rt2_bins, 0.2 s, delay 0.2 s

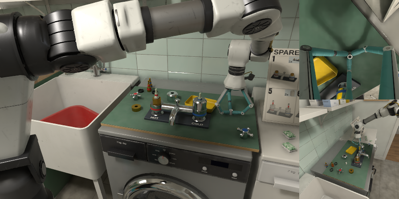R 205 -767 850, 0 1 -100, -91 41 0, 9, tips 0 -9 167, 11 7 167, -10 6 167. Base. Camera -461 -253 1383, 85 -21 -48, -27 -96 -6

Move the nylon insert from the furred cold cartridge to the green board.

0 128 128 129 128 128 128 239 128 124 129 132 130 129 124 130 130 128 128 128
